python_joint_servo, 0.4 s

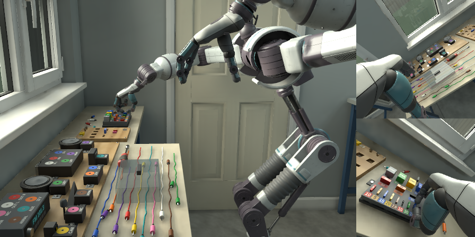R joints 107 68 -90 113 46 -57 61, 742 -333 47, 4 1 -100, 100 -3 4, 4, tips 24 40 133, 27 72 136, 9 56 79. L joints 102 131 -53 128 112 -63 3, 362 582 369, 0 0 -100, -100 0 0, 119, tips 22 14 152, 30 -130 154, 6 -130 154. Torso joints 389. Base. Camera 445 1503 487, 0 -97 -25, -100 0 0
right.servo_j([1.871, 1.184, -1.566, 1.975, 0.811, -0.988, 1.069])
right.gripper.move(0.004)
right.move_thumb(0.024, 0.040, 0.133)
right.move_index(0.027, 0.072, 0.136)
right.move_middle(0.009, 0.056, 0.079)
left.servo_j([1.778, 2.285, -0.928, 2.228, 1.956, -1.093, 0.049])
left.gripper.move(0.119)
left.move_thumb(0.022, 0.014, 0.152)
left.move_index(0.030, -0.130, 0.154)
left.move_middle(0.006, -0.130, 0.154)
torso.move(0.389)
base.move(0.000, 0.000, 0.000)

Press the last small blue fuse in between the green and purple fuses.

right.servo_j([1.855, 1.180, -1.569, 1.963, 0.796, -0.973, 1.073])
right.gripper.move(0.000)
right.move_thumb(0.026, 0.055, 0.126)
right.move_index(0.030, 0.058, 0.129)
left.servo_j([1.775, 2.281, -0.925, 2.228, 1.954, -1.093, 0.053])
